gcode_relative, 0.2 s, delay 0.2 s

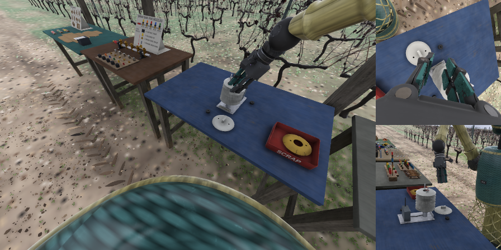R 678 31 234, 9 40 -91, 84 46 29, 30. Base. Camera 121 30 557, 60 26 -76, 40 -92 0

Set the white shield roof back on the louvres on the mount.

G91 G1 X-0.6 Y-0.9 Z-39.2 A-6.2 B-0.3 C10.4 S30.4
